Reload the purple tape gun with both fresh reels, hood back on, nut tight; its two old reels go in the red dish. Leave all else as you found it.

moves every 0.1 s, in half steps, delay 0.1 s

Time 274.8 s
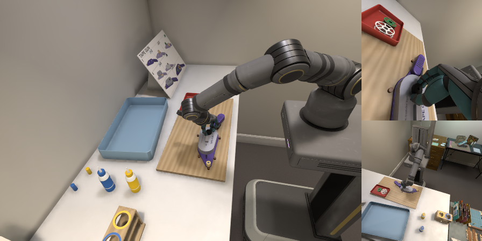C540 R515648408500600500576500565024t513520604i518556605m503557605e558556369

Ri500494498
Rt501510498i500493499m500497500
R501502503
Rt501510498i499492498
Rm500498499
hold
R501502503500508500500
R501502503500532500500
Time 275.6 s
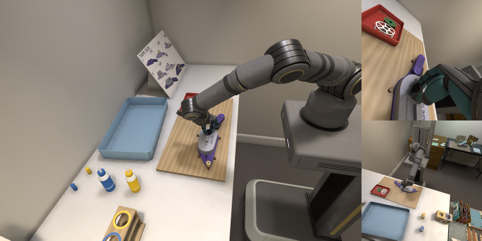C540 R515648408500600500576500565020t512522604i517555605m503554604e557556369

R501502503500552500500
R501502503500550500500
R502502501500544500500
R502502501498554499500
R502502501498570499500t506510498i500494499
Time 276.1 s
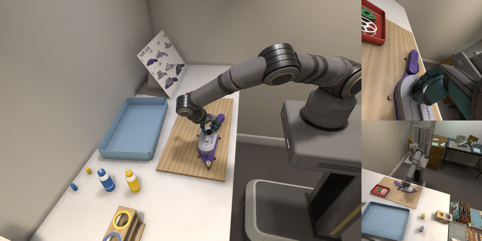C540 R515648408499600500593500536019t509522604i518554605m503555604e554560374

R502502501498584499500m500498500
R502502501500582500500t508510498i499495499
R501502498498556499500t508509498i499496499
R501502498t508508498i499497499
R501502498498510499500t507507499i499498499m500498499
